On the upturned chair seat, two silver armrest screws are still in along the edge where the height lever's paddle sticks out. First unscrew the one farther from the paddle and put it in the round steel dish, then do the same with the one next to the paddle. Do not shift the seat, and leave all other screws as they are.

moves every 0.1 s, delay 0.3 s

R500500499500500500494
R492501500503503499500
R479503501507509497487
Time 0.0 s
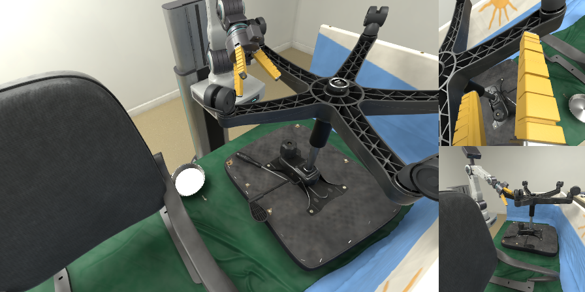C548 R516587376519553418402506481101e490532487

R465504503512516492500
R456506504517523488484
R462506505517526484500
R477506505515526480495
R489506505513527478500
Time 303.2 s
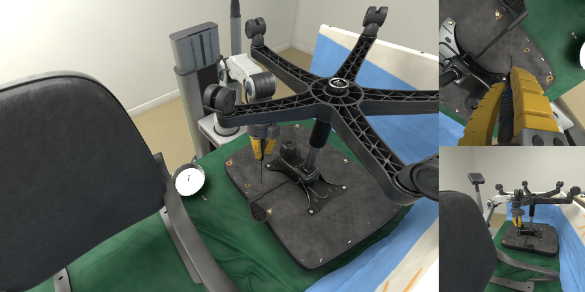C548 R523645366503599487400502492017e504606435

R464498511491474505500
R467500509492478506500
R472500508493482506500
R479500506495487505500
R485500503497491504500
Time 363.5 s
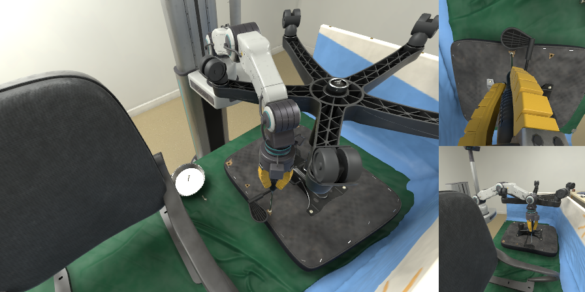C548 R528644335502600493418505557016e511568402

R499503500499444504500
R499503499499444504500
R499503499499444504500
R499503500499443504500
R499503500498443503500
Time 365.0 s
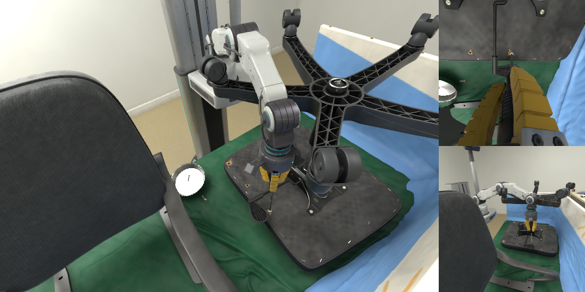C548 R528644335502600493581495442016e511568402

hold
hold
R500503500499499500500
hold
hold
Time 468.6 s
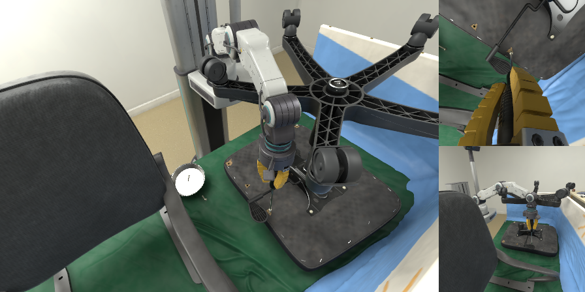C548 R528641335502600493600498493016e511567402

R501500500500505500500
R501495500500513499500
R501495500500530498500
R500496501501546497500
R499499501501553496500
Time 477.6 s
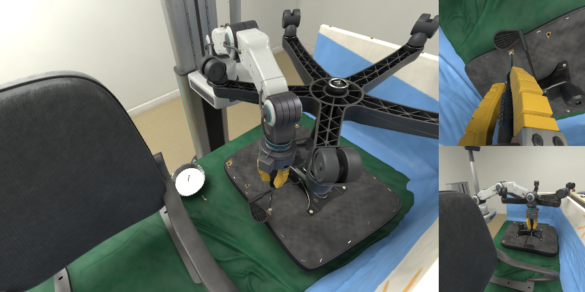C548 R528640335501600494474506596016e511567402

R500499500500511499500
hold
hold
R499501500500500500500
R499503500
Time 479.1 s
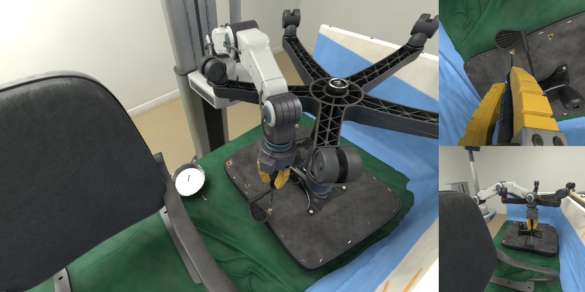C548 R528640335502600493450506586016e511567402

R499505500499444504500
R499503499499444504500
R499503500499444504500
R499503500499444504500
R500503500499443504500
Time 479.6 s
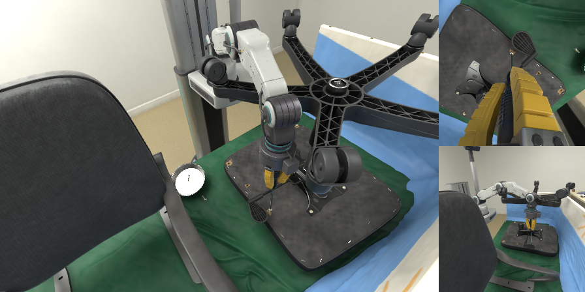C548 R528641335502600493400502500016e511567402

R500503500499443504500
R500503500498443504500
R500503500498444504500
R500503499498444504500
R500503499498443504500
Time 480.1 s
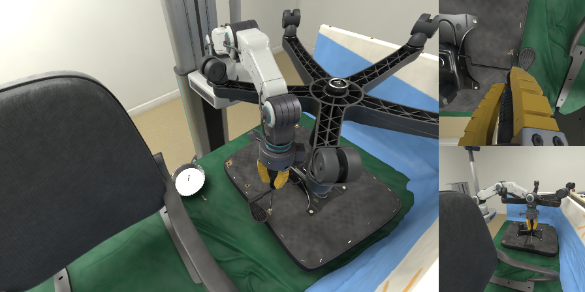C548 R528641335502600493449495414016e511567402

R500503499498443504500
R500503499498444504500
R500503499499444504500
R500503499499443504500
R500503500498443504500
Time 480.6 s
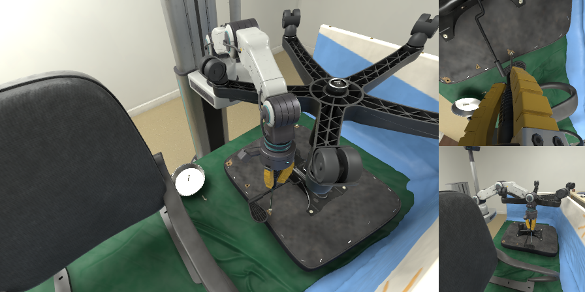C548 R528641335502600493549493413016e511566403

R500503500498447504500
R500503500499467502500
R500503499500487501500
hold
hold
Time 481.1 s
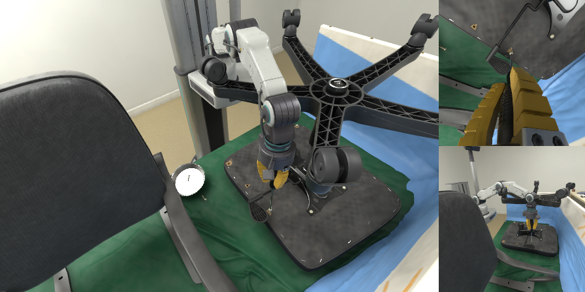C548 R528641335502600493600498492016e511566403

R500499500500505499500
R500495501500514499500
R500494501500530498500
R500496500500545497500
R500499500501553496500
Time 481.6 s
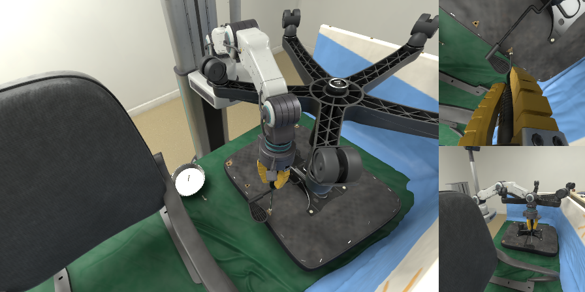C548 R528641335502600493600498491016e511566402

R499500500501554496500
R499500501501554496500
R499499501501554496500
R500499500502554496500
R500499500502554496500
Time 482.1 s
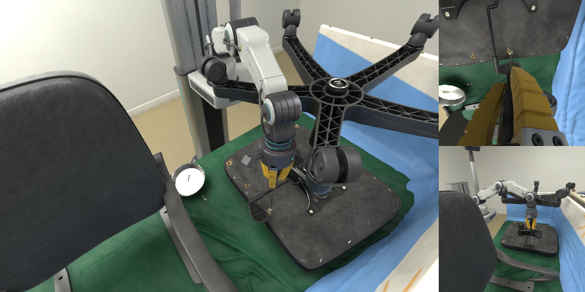C548 R528640335502600492557493418016e511565403

R500500500502554496500
R500500500501555496500
R500500501501555496500
R500499501501554496500
R499499500502554496500
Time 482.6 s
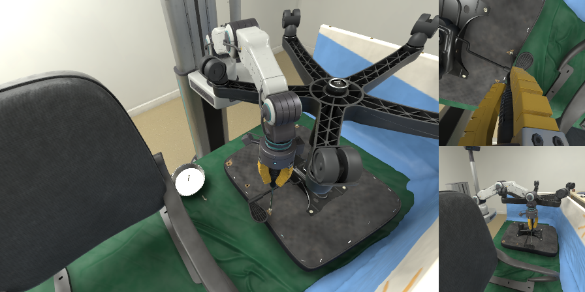C548 R528639335502600493460494409016e511566403

R499499500502554497500
R500500500501554497500
R500499501501554497500
R500499501501554497500
R499499500501555497500
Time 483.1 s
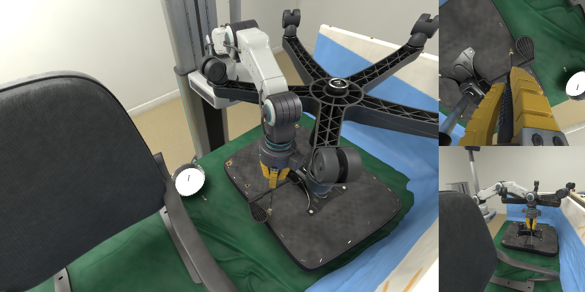C548 R528639335501600494401501487016e511566402

R500500500501555497500
R500500500501554497500
R500499500500554497500
R499499500500554497500
R499499501500554497500
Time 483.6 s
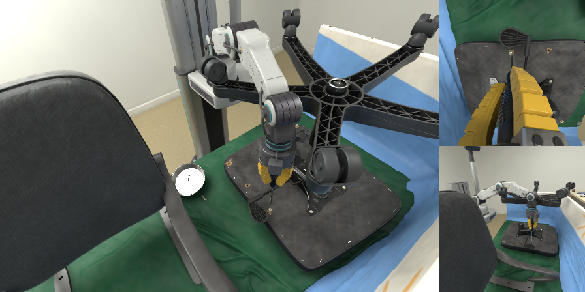C548 R528640335501600494437505578016e511567402

R500499501501551497500
R500499500500532498500
R500500500500511499500
R499500501500502500500
hold
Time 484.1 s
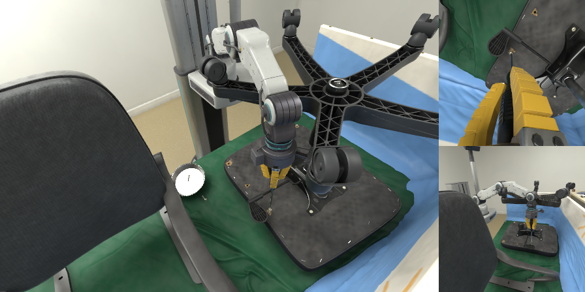C548 R528639335502600494522506597016e511566402

hold
R500499499
hold
hold
R500499500
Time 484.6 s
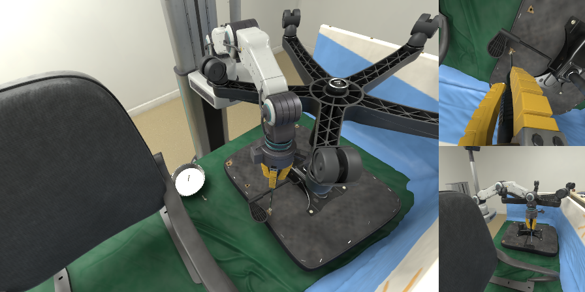C548 R528640335502600494532506595016e511566403

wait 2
R500501501
R500502501
R500504500
R499505500500496500500
R499504500500477501500
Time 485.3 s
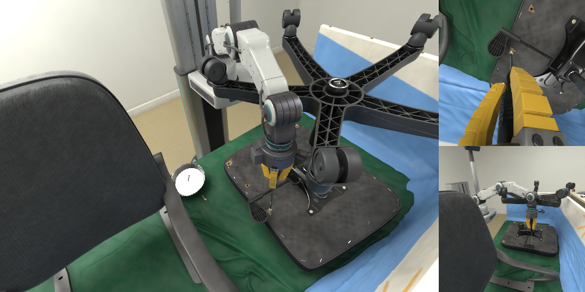C548 R528640335502600494532506595016e511567402

R500503500499457503500
R499503500499447503500
R499503500499444503500
R499503500499443504500
R499503500499443504500
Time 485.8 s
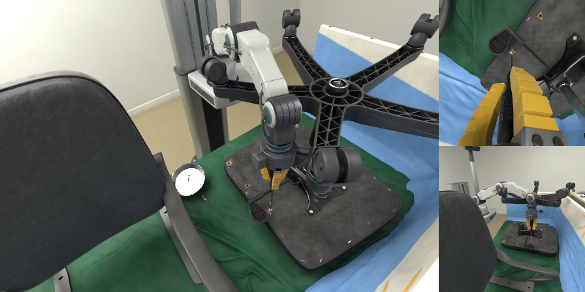C548 R528641335502600494509506599016e511567402

R499503500499444504500
R499503500499444504500
R500503500499443504500
R500503499499443504500
R500503499499444504500
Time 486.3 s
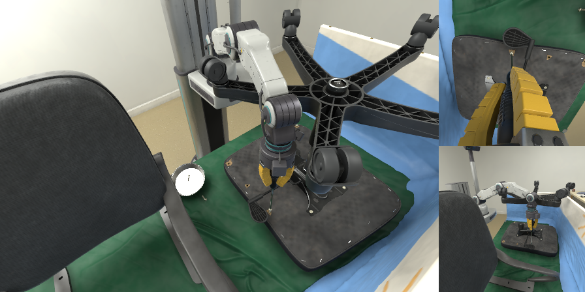C548 R528641335502600493414505550016e511567402

R500503500499444504500
R499503500498443503500
R500503500498443503500
R500503499498444504500
R500503499498444504500
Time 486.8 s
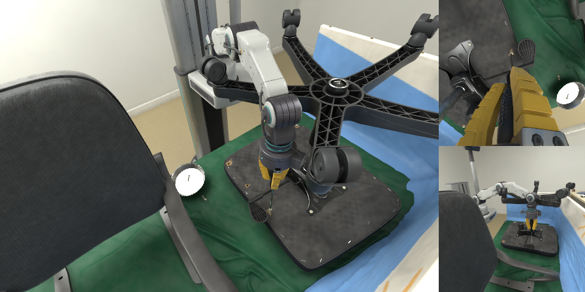C548 R528641335502600494413498451016e511567402

R500503499498443504500
R500503499498443504500
R500503499498443504500
R500503499498444504500
R500503499498444504500
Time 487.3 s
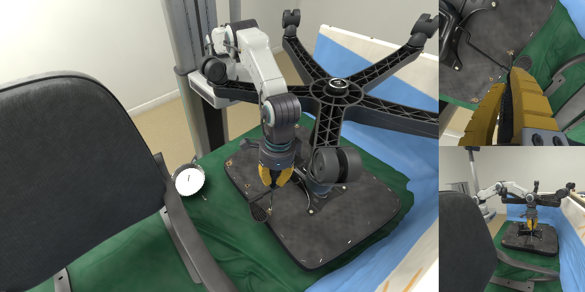C548 R528641335502600493499493400016e511566402

R500503499498443504500
R500503499499443504500
R501503499499447504500
R500503499499467502500
R500503500499487501500
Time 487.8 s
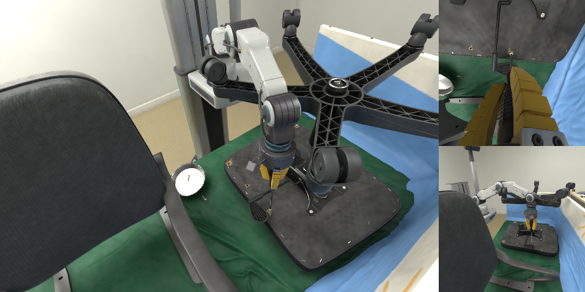C548 R528641335502600493586495449016e511566403

hold
hold
R500499499500505500500
R500494500500514499500
R500494500500530498500
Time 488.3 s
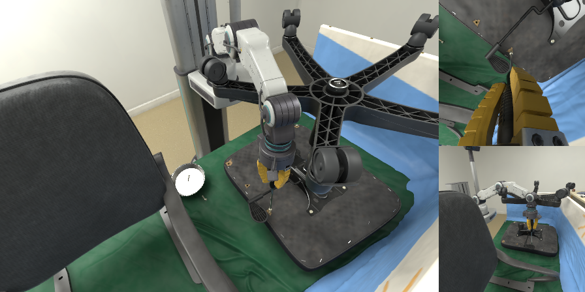C548 R528641335502600493600498497016e511566402

R500496500500546497500
R500500501501553496500
R500499500501554496500
R499499500501554496500
R499500501501554496500
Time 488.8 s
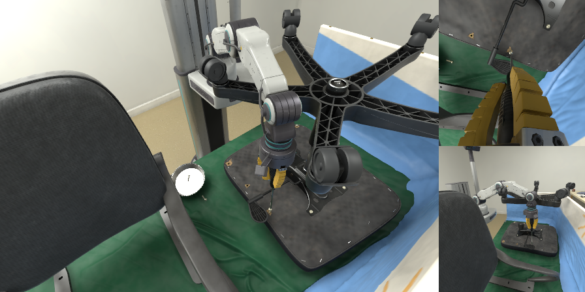C548 R528639335502600493589495456016e511565403

R499500501502554496500
R500499500502554496500
R500500500501554496500
R500500500501554496500
R500499501502554496500
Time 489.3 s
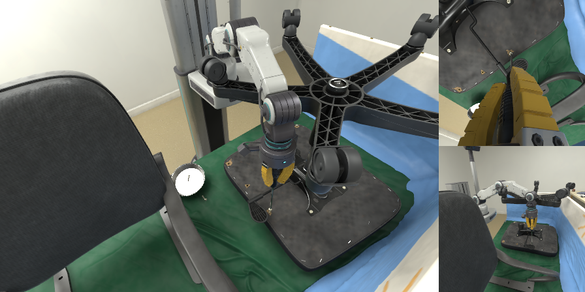C548 R528639335502600493509492401016e511565403

R500499501502554496500
R500499500501554496500
R499499500501555496500
R499499500502555497500
R500500500502554497500
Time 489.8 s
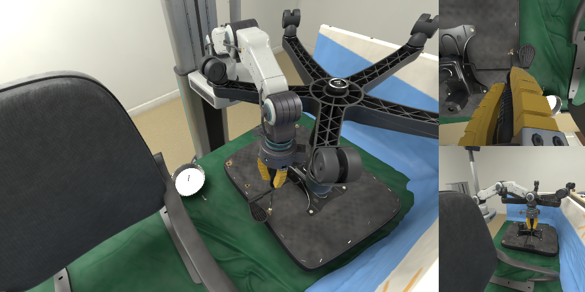C548 R528639335502600493420497440016e511566403

R500500501501554497500
R500499501500554497500
R499499500500554497500
R500499500501555497500
R500500500501555497500
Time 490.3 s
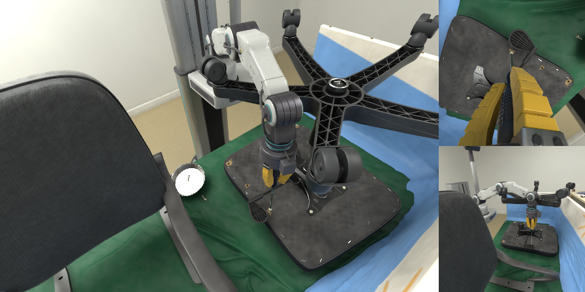C548 R528639335501600494407503537016e511567402

R500500500501554497500
R499499501500554497500
R499499501500551497500
R500499500500532498500
hold
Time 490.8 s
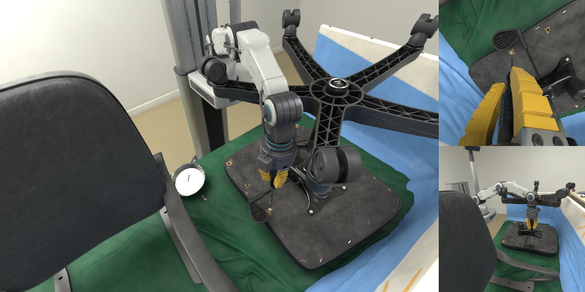C548 R528639335501600494484506598016e511567402

hold
R499499501500500500500
hold
hold
R500501500
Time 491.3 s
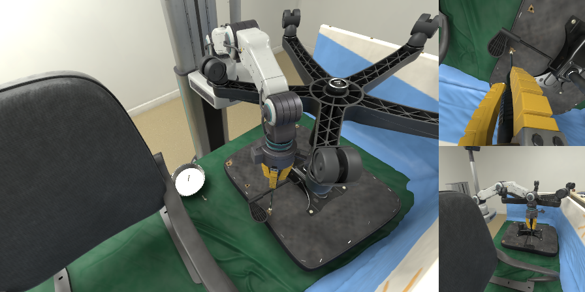C548 R528639335502600494532506595016e511566402

R500503500
R499505500
R499505500500497500500
R499504500500477502500
R499503500499456503500
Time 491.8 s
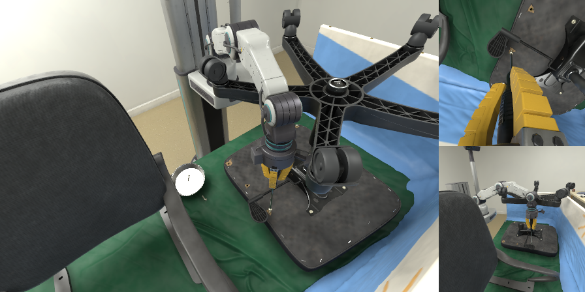C548 R528640335502600494532505595016e511567402

R499503500499447503500
R499503500499444504500
R500503500499443504500
R500503500499444504500
R500503500499444504500
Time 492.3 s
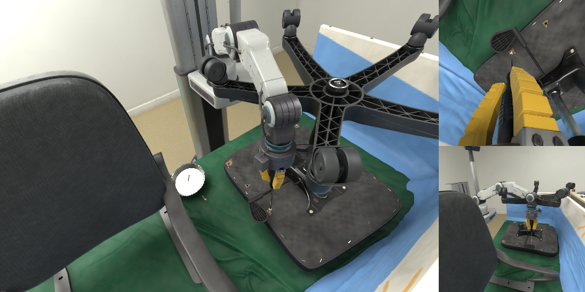C548 R528641335502600493480507598016e511567402

R499503500499443504500
R499503500499443504500
R499503500499443504500
R499503499499443504500
R499503499499444504500
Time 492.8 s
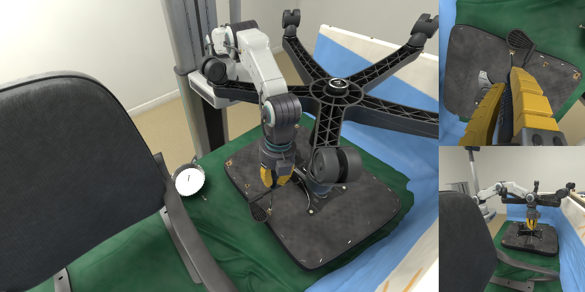C548 R528641335502600493409504541016e511567402

R499503500499444504500
R499503500498443504500
R499503500498443504500
R500503499499444504500
R500503499499444504500
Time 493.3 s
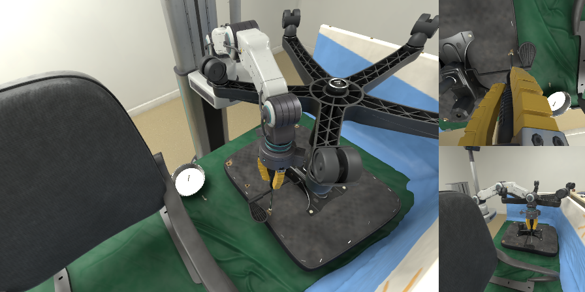C548 R528641335502600493425497434016e511567402

R499503499498443504500
R499503499498443504500
R500503499498443504500
R500503499498443504500
R500503499498444504500
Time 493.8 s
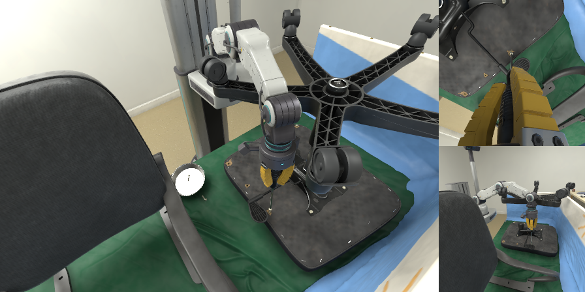C548 R528641335502600493519493402016e511566403

R500503499498444504500
R500503499499447504500
R500503499499466502500
R499503499499487501500
hold
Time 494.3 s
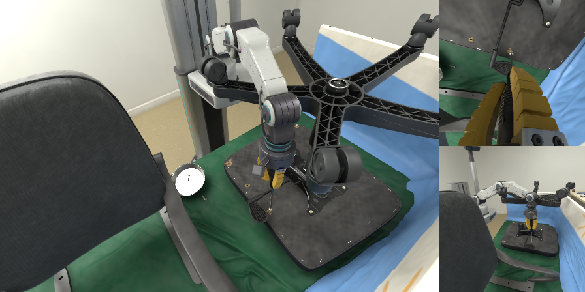C548 R528641335502600493594496467016e511566403

hold
R499499499500505500500
R499495500500513499500
R499494500500530498500
R500496500500546497500
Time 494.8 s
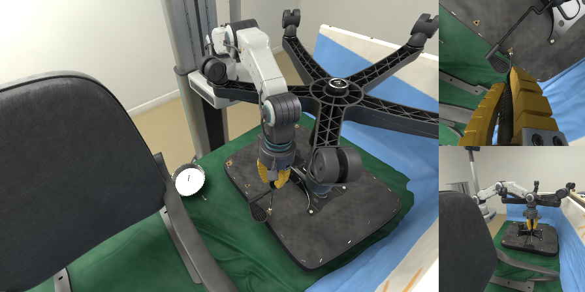C548 R528640335502600493600498497016e511566402

R500499500501553496500
R500499500501554496500
R499499501501554496500
R499500501501554496500
R500500500502554496500
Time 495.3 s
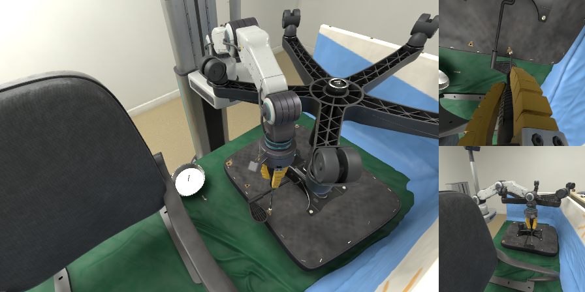C548 R528639335502600492578494438016e511565403

R500499500502554496500
R500499500501554496500
R500499501501554496500
R500500501502554496500
R500500500502554496500
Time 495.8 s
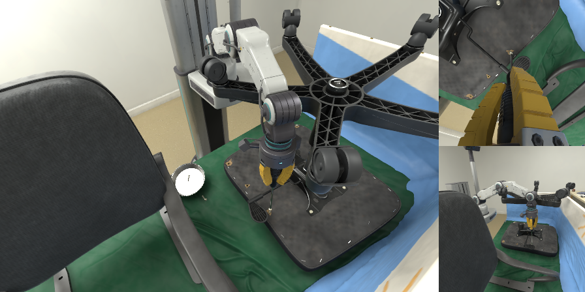C548 R528639335502600493488493401016e511566403

R499500500501554496500
R499499501501555496500
R500499501501555496500
R500499500502554497500
R500500500502554497500
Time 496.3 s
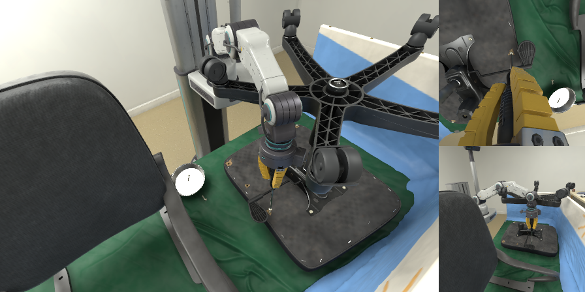C548 R528639335502600493409499458016e511566403

R499500500501554497500
R500499500500554497500
R500499500500555497500
R500499500501555497500
R499499501501554497500
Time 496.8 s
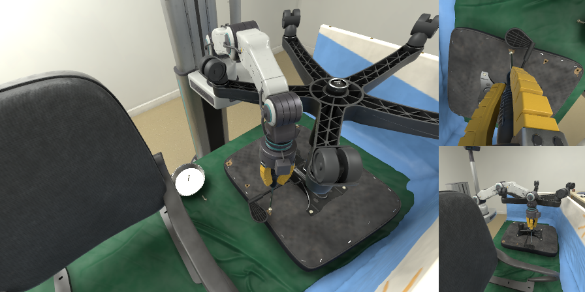C548 R528639335501600494417504555016e511567402

R499499501500554497500
R500499500500551497500
R500499500500532498500
hold
hold
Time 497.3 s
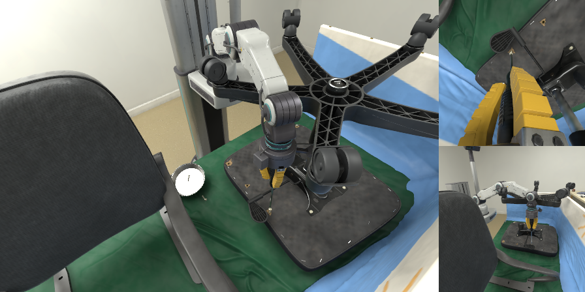C548 R528639335502600494504506600016e511566402

R499500501500500500500
hold
hold
R500500500
R500502500
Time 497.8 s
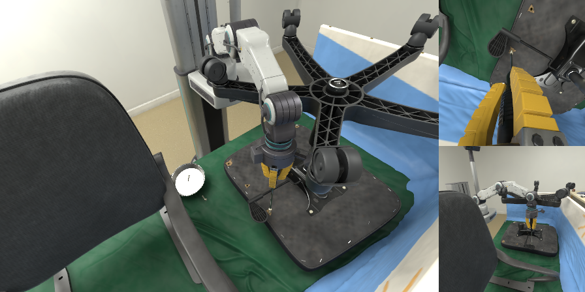C548 R528639335502600493532506595016e511566403

R500504500
R500505500500496500500
R500504500500477502500
R500502500500457503500
R499502500499447503500
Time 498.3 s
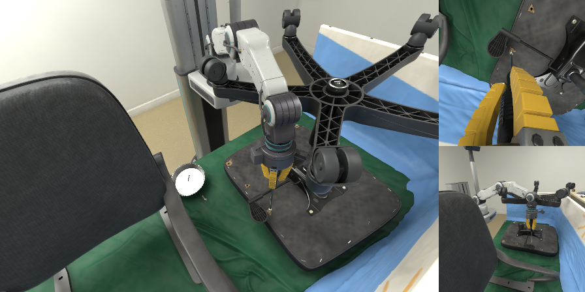C548 R528640335502600493531506595016e511566402

R499502500499444503500
R500502500499443504500
R500502500499443504500
R499502500499444503500
R499502500499444504500
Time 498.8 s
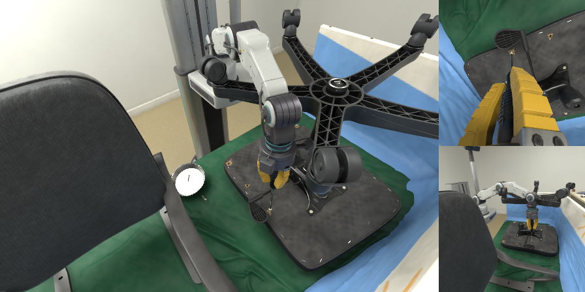C548 R528640335502600494450506587016e511567402

R499502500499443504500
R499502500499443504500
R500502500499444504500
R500503500499444504500
R500503500498443504500
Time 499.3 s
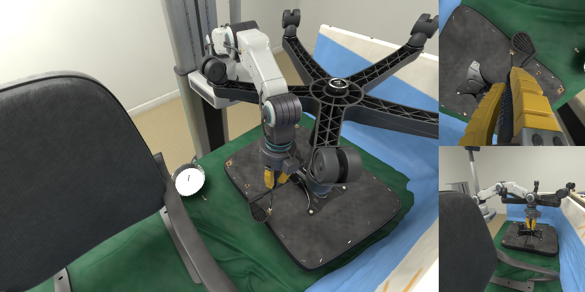C548 R528640335502600494400502500016e511567402

R499503500498443504500
R500503500498444504500
R500503499499444504500
R500503499499443504500
R500503499498443504500
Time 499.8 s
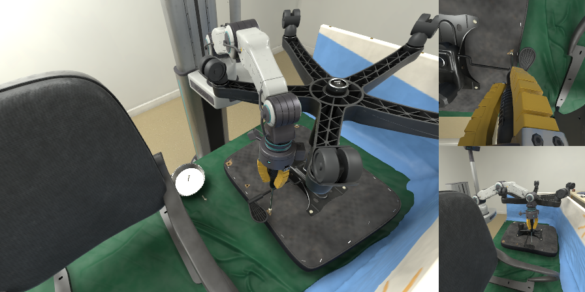C548 R528640335502600493449495414016e511566402

R500503500498444504500
R500503499498444504500
R500503499498444504500
R500503499498444504500
R500503499498443504500
